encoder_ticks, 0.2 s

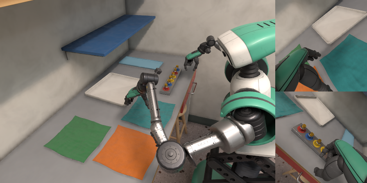R joints -22 54 62 133 79 -86 2, 381 -407 124, -1 1 -100, 98 18 0, 20, tips 15 22 124, 15 71 125, 7 43 74, -10 40 66, -22 39 60. L joints 82 42 -54 111 62 -87 47, 549 90 141, -10 -11 -99, -97 23 8, 96, tips 15 12 123, 21 -106 124, 4 -106 125, -12 -107 122, -28 -104 102. Torso joints 150. Base. Camera 218 816 760, 35 -75 -56, -92 -39 -5
1798,2660,2752,3567,2952,1072,2071,20,15,22,124,15,71,125,7,43,74,-10,40,66,-22,39,60,2986,2531,1436,3312,2756,1058,2583,96,15,12,123,21,-106,124,4,-106,125,-12,-107,122,-28,-104,102,150,0,0,2048

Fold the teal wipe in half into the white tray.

1796,2660,2748,3566,2949,1075,2070,20,15,22,124,14,71,125,7,43,74,-10,40,65,-21,39,60,3010,2568,1390,3375,2701,1056,2702,96,15,12,123,21,-106,124,4,-106,125,-12,-107,122,-28,-104,102,151,0,0,2048
